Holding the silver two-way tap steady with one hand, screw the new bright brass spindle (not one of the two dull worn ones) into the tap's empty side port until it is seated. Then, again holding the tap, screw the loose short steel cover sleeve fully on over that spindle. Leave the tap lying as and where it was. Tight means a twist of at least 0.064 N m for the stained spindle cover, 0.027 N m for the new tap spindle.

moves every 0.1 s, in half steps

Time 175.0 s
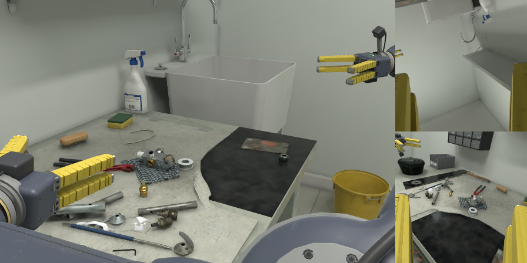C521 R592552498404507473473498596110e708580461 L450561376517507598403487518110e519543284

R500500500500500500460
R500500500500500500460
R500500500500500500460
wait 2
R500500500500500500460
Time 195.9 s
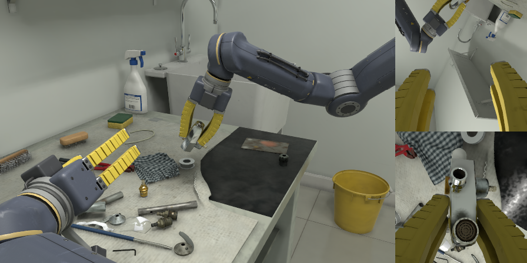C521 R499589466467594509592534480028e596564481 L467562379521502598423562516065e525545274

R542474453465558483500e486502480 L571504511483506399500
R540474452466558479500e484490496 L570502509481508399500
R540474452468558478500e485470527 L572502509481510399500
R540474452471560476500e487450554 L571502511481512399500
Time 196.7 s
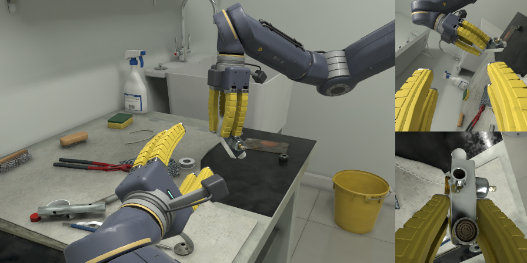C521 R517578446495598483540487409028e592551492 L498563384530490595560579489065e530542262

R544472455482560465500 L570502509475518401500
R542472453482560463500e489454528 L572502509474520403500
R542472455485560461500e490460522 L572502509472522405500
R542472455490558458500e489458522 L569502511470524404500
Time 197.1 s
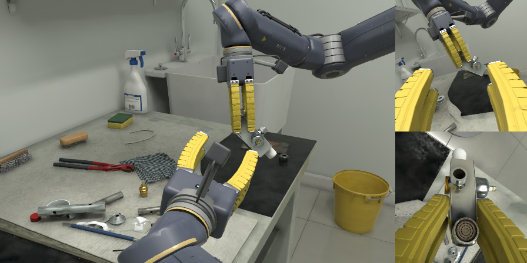C521 R527572436510595470491471405028e590542499 L514563386534485593594514468065e530539260

R544472455492556457500 L569504511470524404500
R544472453494556455500 L572504509469526406500
R544470453495556453500 L572502509467526406500
R542470455498554450500e489468510 L571502511467528408500
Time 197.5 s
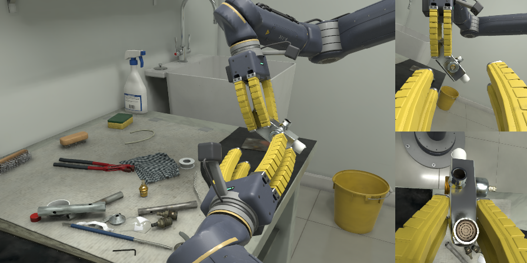C521 R535567428523589461451476416028e588533503 L527564388538480590576451457065e528537261

R541470457500552449500 L571502511466530410500
R539472456502546451500 L567502510467530414500
R537474459503542453500 L562502507468528420500
R528480470503532464500 L546502505476522439500
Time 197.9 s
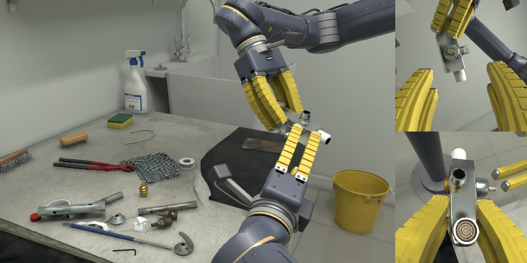C521 R544561419537579451420501440028e586527505 L542565390542475587516408465065e525536264

R517484481502522476500 L530502505485514461500
R509492490 L514502503492508482500
R503496497499504496500
hold
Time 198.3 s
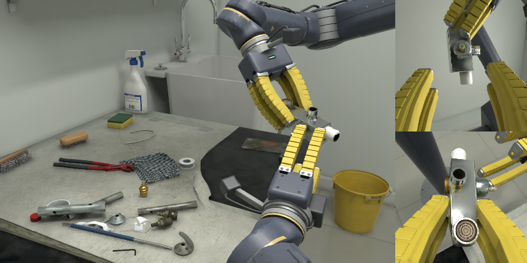C521 R548559415542574447414514452028e585525505 L548565391543473586489404475065e524536266

R500498500499500498500
hold
R498498500
Re500508498 L502498500
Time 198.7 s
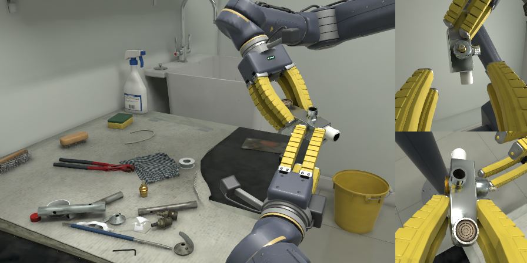C521 R548559415542574447414515452028e585525505 L548565391543473586489404475065e524536266

L504498507
L509496514
L514492526
L519488533
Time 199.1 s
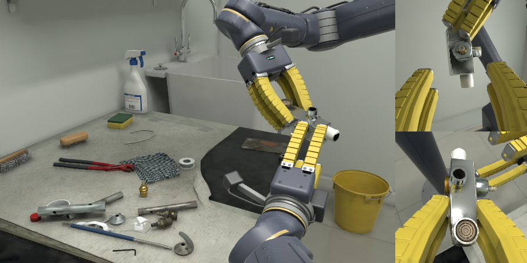C521 R547559415542574447414515452028e585526505 L550564394543473586489404475065e524538268

L520488538
L518490535
L517490531
L514492526
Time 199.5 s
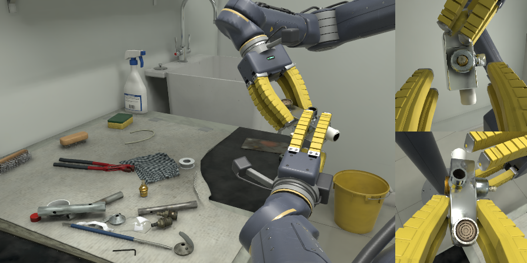C521 R547559415542574447414515452028e585526505 L554561402543473586489404475065e522541273

L510494519e494504517
L505496512
L502496507
hold
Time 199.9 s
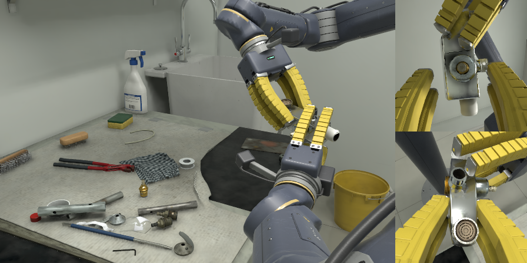C521 R547559415542574447414515452028e585526505 L555560405543473586489404475065e521541276

L500500500
L500502500500500500460
L500500500500500500460
L500500500500500500460
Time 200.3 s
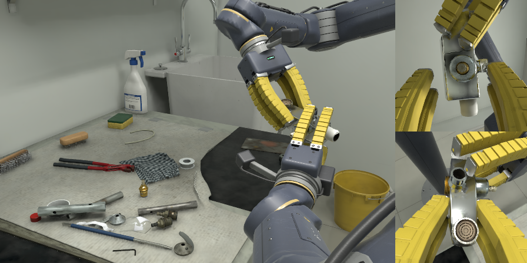C521 R547559415542574447414515452028e585526505 L555560405543473586489404475064e521541276

hold
L500502500500500502460
L502502500500500500490
L500498500500500500490
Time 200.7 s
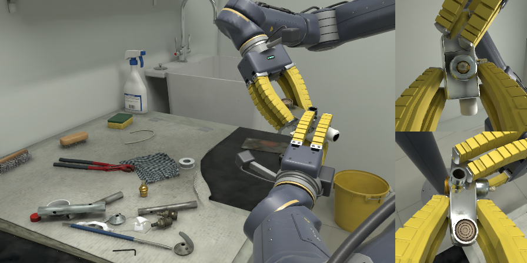C521 R547559415542573447414515451027e585526505 L555561405543472586489404474039e522541276

L502500500500500500490
L501500502500500502490
L500500502500500502490
L500498500500500500490
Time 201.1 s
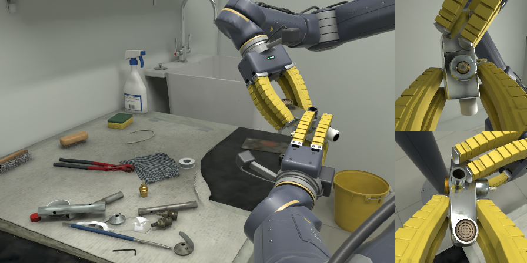C521 R547559415542574447414515451027e585526505 L555561405543472586490404474039e522541276

L500498500500500500490
L502500500498500500490
L501500502498500501490
L501500502500500502490
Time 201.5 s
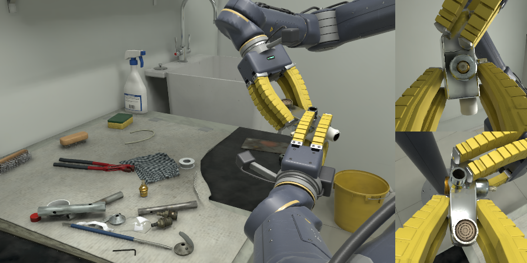C521 R548559415542573447414514451027e585526505 L555561405543472586489404475038e522541276

hold
hold
R500500498500502500526
hold
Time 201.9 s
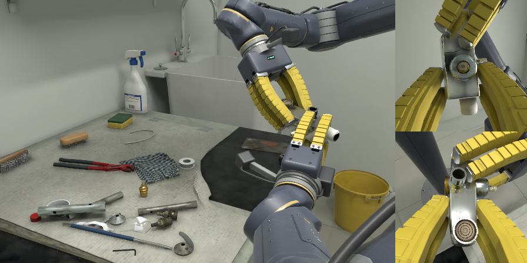C521 R548559415542574447414514451027e586526505 L555561405543472586490404474038e522542276

hold
L500498502
hold
hold
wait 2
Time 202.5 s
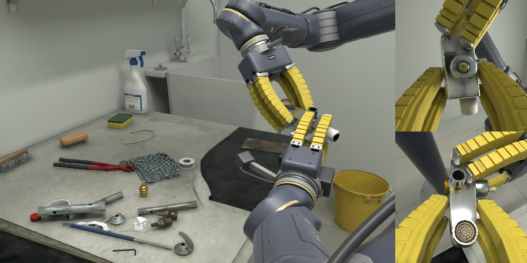C521 R548559415542573447414514452036e586526505 L555561405543473586490404475038e522541276

hold
hold
R497496503
R493488511
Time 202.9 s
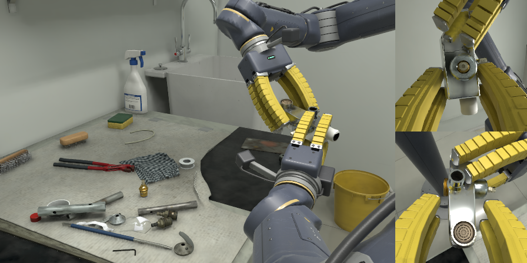C521 R547559415542573447414514452052e586526505 L555561405543473586490404475038e521541276

R485474521
R476458531
R464456537500496502485
R453472540498492508500
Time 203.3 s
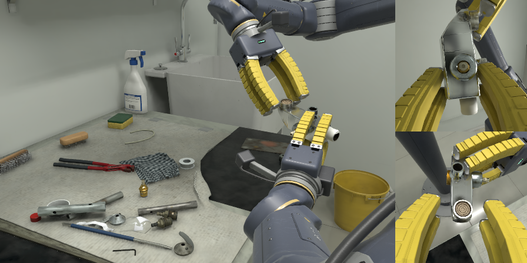C521 R543552420542574447414514452052e584518507 L555561405543473586490404475038e521541276

R437500540498484518500e481496483 L500500500500498498500
R420534540495474528500e475522467 L499502504499492496500
R411560538495466536500e470538454 L496508507497484489500
R404572539496460540500e469544443 L495512511494474482500
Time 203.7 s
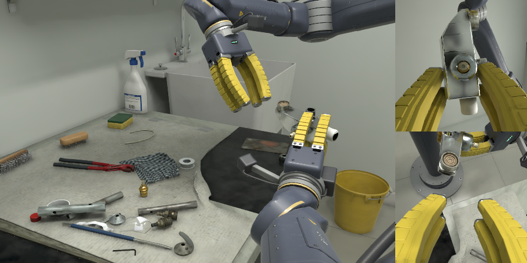C521 R526557430537579451423496436038e579521501 L555562406536473589487404476038e524544274

R405576537498456543500e467548434 L495516513493468480500
R405574535499450545500e468550428 L494520515494464476500
R414568533500440549500 L494520515495462476500
R425562529503430554500 L495518513495464476500e607584485
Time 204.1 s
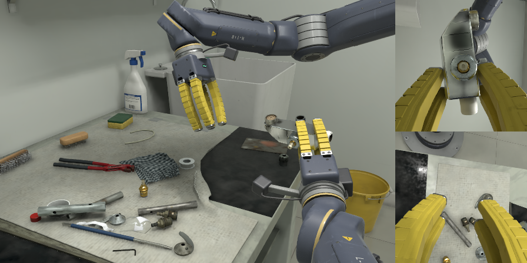C521 R505572438527588460458474413038e572530486 L553566409508474596477406476038e541560269

R434554527507424555500 L495518511497466477500e604576494
R441546525511424550500 L495516511498470481500e609572502
R446542520513424546500 L496514509498474483500
R448540518516424543500e499542446 L498510508499478485500
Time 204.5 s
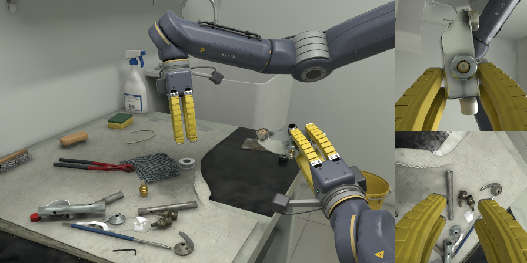C521 R492582443511596476522474406038e569540473 L552570411483477596468409472038e564575269

R450538521520426538500 L499506506500484490500
R450538521520428536500 L499504504499490494500e569532513
R448540520523424532500e502520474 L500502502500494498500e545518509
R448542520527420531500 Le519508505
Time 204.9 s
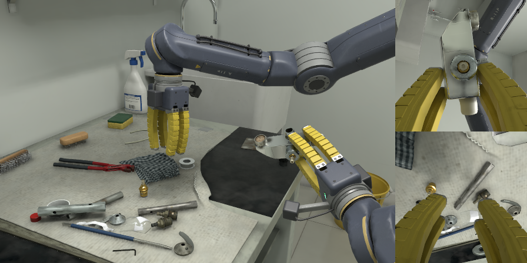C521 R481590448495599490573497432038e569544465 L552571412473478594465411470038e579582271

R446542518530424528500 L498498500
R452546519527436523500
R462546513522452518500
R478536507512474509500 L500498500500500500500
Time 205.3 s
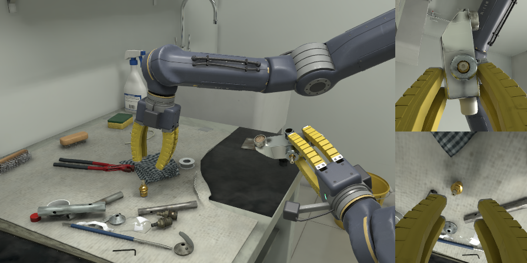C521 R471600451481598504595519474038e568544463 L552571412473478594465411469038e580583271

R491522502505490505500
R496510501
hold
hold
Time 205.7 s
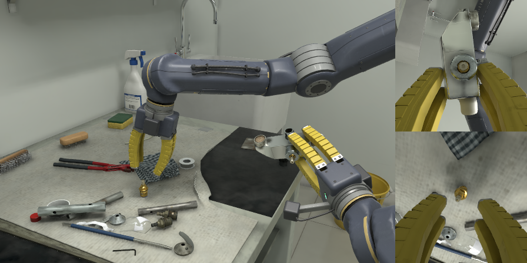C521 R470603452479598505595522479038e568545462 L552571412473478594465411469038e581583271

hold
hold
hold
L500496502
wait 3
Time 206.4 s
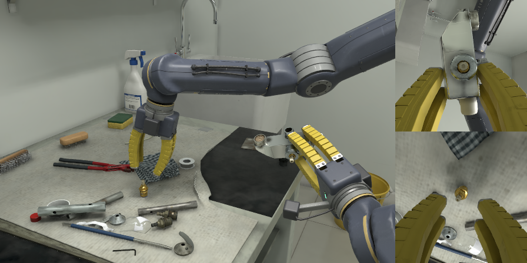C521 R470603452479598505595522479038e568545462 L551571412473478594465411469038e581583272

R498512500
R494526499
R490542498
R488552499
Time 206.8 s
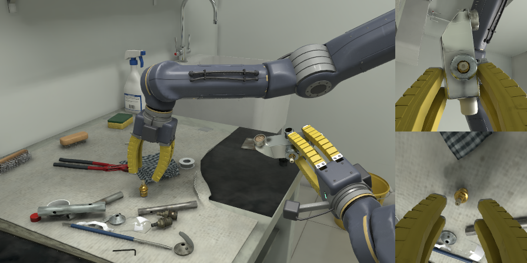C521 R469608451479598505595522479038e567545459 L552571412473478594465411469038e581583272

R487552501
R490544500500500500500
R494532501
R496520501
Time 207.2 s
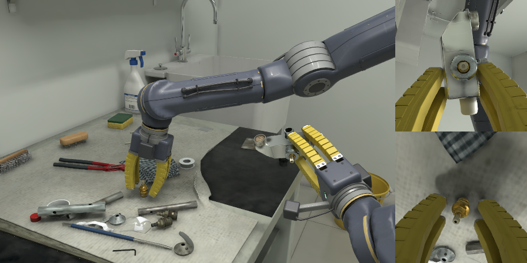C521 R467618451479598504595521479038e563542453 L552571412473478594465411469038e581583272

R498508501
hold
hold
R500500500500500500462
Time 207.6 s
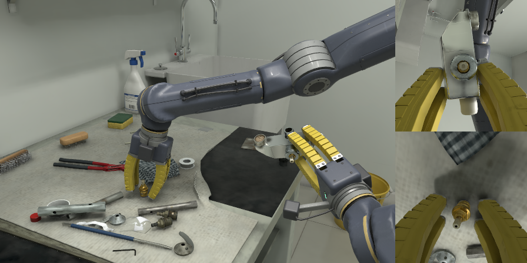C521 R466619452479598505595522479038e563542452 L552571412473478594465411469038e581583272

hold
R500500500
hold
hold
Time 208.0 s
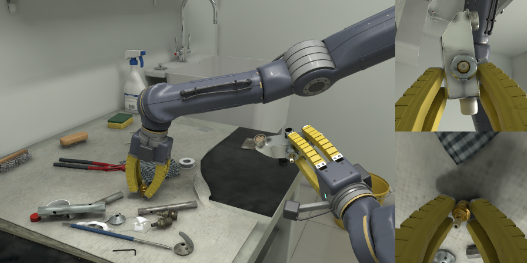C521 R466619452479598504595521479017e563542452 L551571412473478594465411469038e581583272

hold
hold
hold
hold
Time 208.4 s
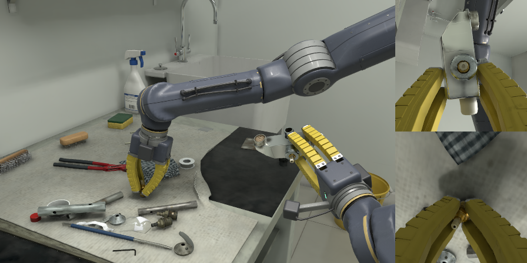C521 R466619452479598505595522479003e563541452 L552571412473478594465411469038e581583272

hold
R504500499
R508496500
R520494503502500500500
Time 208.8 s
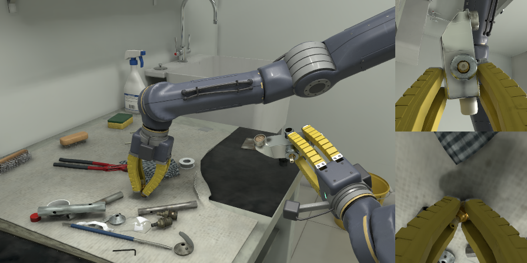C521 R467618452479598505595522479002e564543453 L552571412473478594465411469038e581583272

R533496502501500502500
R540500504503500505500
R542500504503500505500
R536504503503500505500
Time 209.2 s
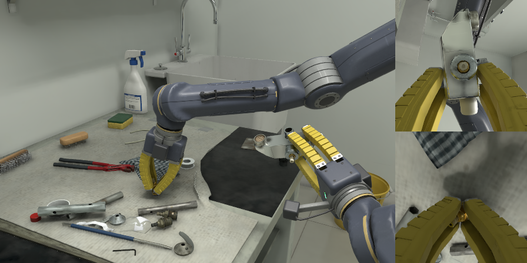C521 R475618452476597507594525479001e574553463 L551571412473478594465411469038e581583272

R526506502
R515506499
R508506500500500500531
hold
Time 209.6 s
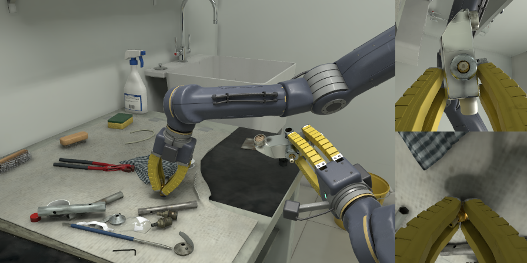C521 R479619453474596508594527479001e579557465 L552571412473478594465411469038e581583272

hold
L500498500
hold
hold
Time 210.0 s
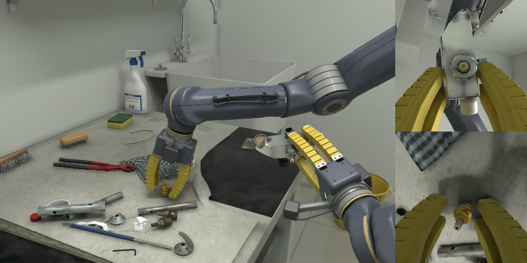C521 R479619453474596508594527479038e579557465 L552571412473478594465411469038e581583272

hold
R500498500499500496500
R500498500496500491500
R498496500494500484500
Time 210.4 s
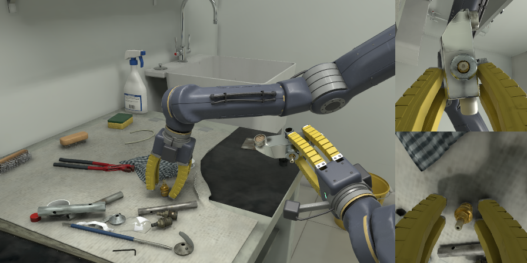C521 R479619453477597507595524479038e577556464 L552571412473478594465411469038e581583272

R500496500493500478500
R500496500494500476500
R502496499494500476500
R502496499496500483500
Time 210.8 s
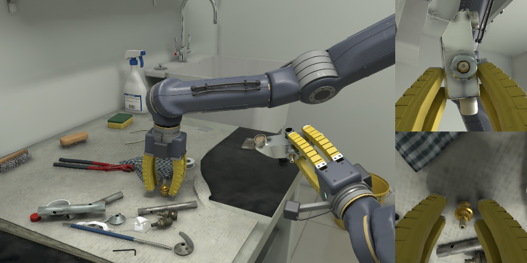C521 R479618453494600501597506478038e568547458 L552571412473478594465411469038e581583272

R500496498497500489500
R500498500498500493500
hold
hold
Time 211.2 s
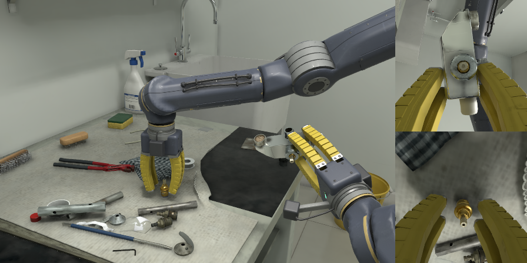C521 R479618452500600499598500478038e564542455 L552571412473478594465411469038e581583272

hold
R501502502502500500500
R504504501
R504506501
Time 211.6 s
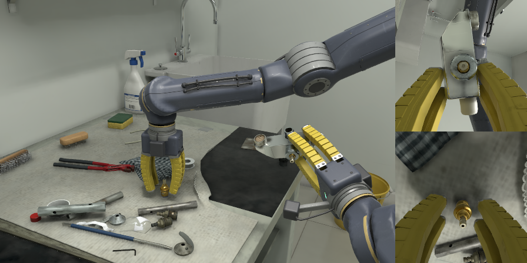C521 R480618453500600500598500478038e564543455 L552571412473478594465411469038e581583272

R502506500
R502504500
hold
hold
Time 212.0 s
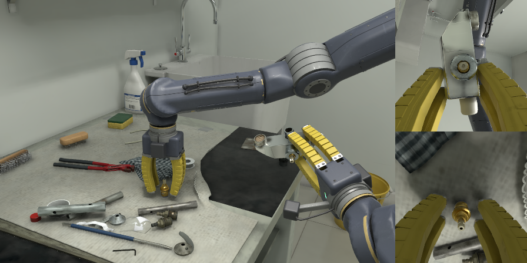C521 R480619453500600500598500478038e565543455 L552571412473478594465411469038e581583272

R500500500500500500462
hold
hold
hold
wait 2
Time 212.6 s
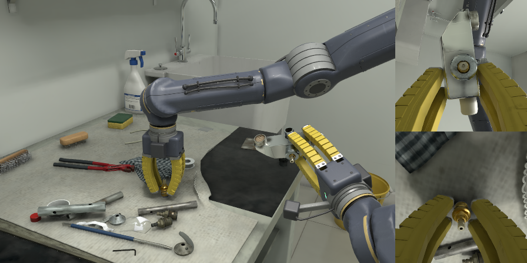C521 R480619453500600500598500478014e565543455 L552571412473478594465411469038e581583272

hold
hold
hold
hold
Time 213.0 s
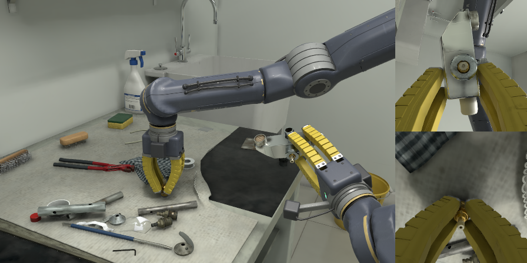C521 R480619453500600500598500478004e565543455 L552571412473478594465411469038e581583272

hold
hold
R500492500
R502478500
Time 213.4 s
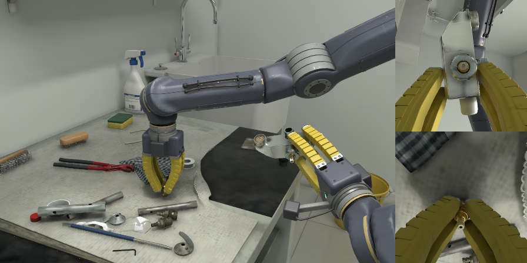C521 R480618453500600500598500478004e565544455 L552571412473478594465411469038e581583272

R504456499498496500500
R511440497494488501500
R531436493486472505500e541528559
R550440489479456509500e560540574
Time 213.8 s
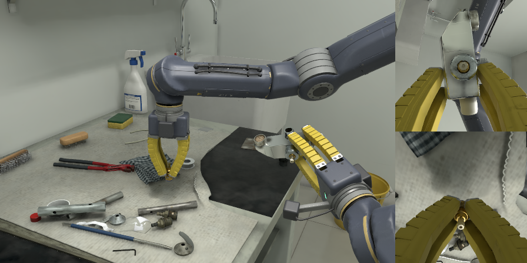C521 R485605452497600494600503493004e570547464 L552571412473478594465411469038e581583272

R567444485471440516500
R579444480466426521500
R592444479464418528500
R598440477462412538500
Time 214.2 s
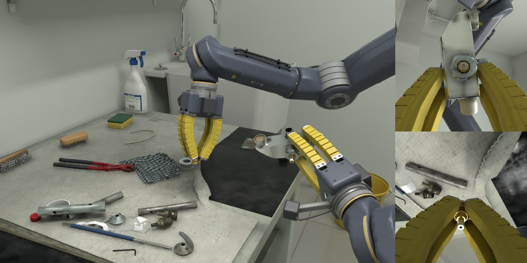C521 R502593448488594467586526543004e589558480 L551571412473478594465411469038e581583271

R603438476462412546500e602550545
R605436476464414555500e603554527
R605436474466418562500e602554512
R603436476467424568500e597554497
